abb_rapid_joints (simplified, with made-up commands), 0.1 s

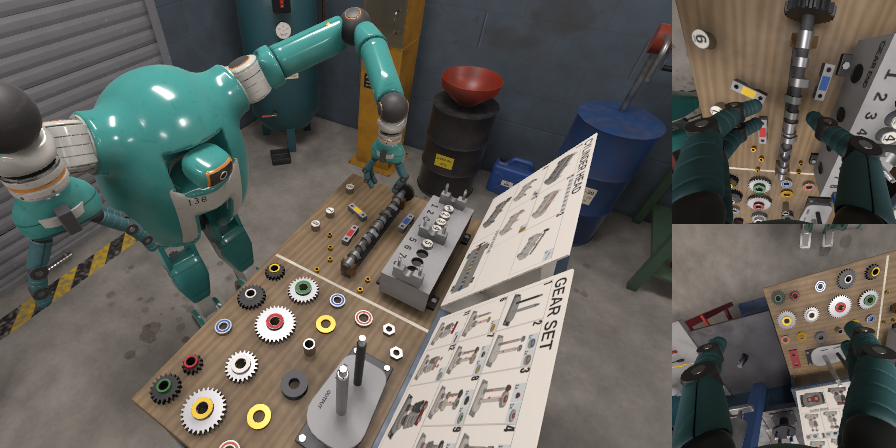R joints 125 85 -84 96 -62 107 131, 418 -319 1204, 0 1 -100, 0 100 1, 126, tips 0 -75 146, 12 74 147, -12 74 147. L joints 115 90 -114 109 -75 69 50, 422 374 960, 0 0 -100, 96 26 0, 49, tips 0 34 145, 12 -32 147, -12 -32 147. Torso joints 471. Base. Camera 901 -341 1629, -49 53 -70, 73 69 1
T_ROB_R: MoveAbsJ [125.2,85.1,-83.7,95.7,-62.0,107.0,130.6], v10, fine, tool0;
T_ROB_R: g_MoveTo 126.1;
T_ROB_R: Set_thumb [0.0,-74.9,145.6];
T_ROB_R: Set_index [11.5,73.6,146.7];
T_ROB_R: Set_middle [-11.5,73.6,146.7];
T_ROB_L: MoveAbsJ [115.2,90.3,-113.8,109.3,-75.5,69.4,50.0], v10, fine, tool0;
T_ROB_L: g_MoveTo 48.9;
T_ROB_L: Set_thumb [0.0,33.7,145.5];
T_ROB_L: Set_index [11.5,-32.2,146.7];
T_ROB_L: Set_middle [-11.5,-32.4,146.9];
Set_torso [471.3];
Set_base [0.0,0.0,0.0];

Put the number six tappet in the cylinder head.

T_ROB_R: MoveAbsJ [125.3,85.1,-83.7,95.8,-62.1,107.1,130.6], v10, fine, tool0;
T_ROB_L: MoveAbsJ [113.2,100.2,-114.9,120.2,-81.5,68.0,50.5], v500, fine, tool0;
T_ROB_L: g_MoveTo 49.3;
T_ROB_L: Set_thumb [0.0,33.8,145.4];
T_ROB_L: Set_index [11.5,-32.8,146.6];
T_ROB_L: Set_middle [-11.5,-32.5,146.8];
Set_base [-0.1,0.2,0.0];
